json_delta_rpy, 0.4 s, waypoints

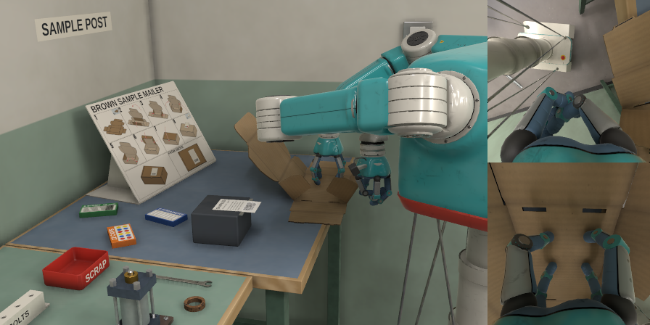R 528 -132 15, 0 0 -100, -98 20 0, 63, tips 0 -37 123, 37 0 123, 0 39 123, -37 0 123. L 285 9 34, -10 9 -99, 65 76 0, 0, tips 0 -25 78, -14 0 92, 0 1 107, -99 0 106. Base. Camera -409 1102 554, 69 -66 -30, -70 -71 -4

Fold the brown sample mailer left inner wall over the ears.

{"right": {"position": {"x": -1.0, "y": -0.9, "z": -12.4}, "rotation": {"roll": 0.5, "pitch": -0.1, "yaw": 0.3}, "grip": 0.55, "thumb": {"thumb_x": 0.0, "thumb_y": 0.2, "thumb_z": 0.0}, "index": {"index_x": 4.0, "index_y": 0.0, "index_z": 2.0}, "middle": {"middle_x": 0.0, "middle_y": 6.7, "middle_z": 2.0}, "ring": {"ring_x": -2.2, "ring_y": 0.0, "ring_z": 0.7}}, "left": {"position": {"x": -54.7, "y": 77.5, "z": -8.6}, "rotation": {"roll": 1.7, "pitch": 2.4, "yaw": 3.7}, "thumb": {"thumb_x": 0.0, "thumb_y": 1.3, "thumb_z": 7.5}, "index": {"index_x": -3.9, "index_y": 0.0, "index_z": -11.2}, "middle": {"middle_x": 0.0, "middle_y": 11.2, "middle_z": -12.3}, "ring": {"ring_x": -1.0, "ring_y": 0.0, "ring_z": -1.0}}}
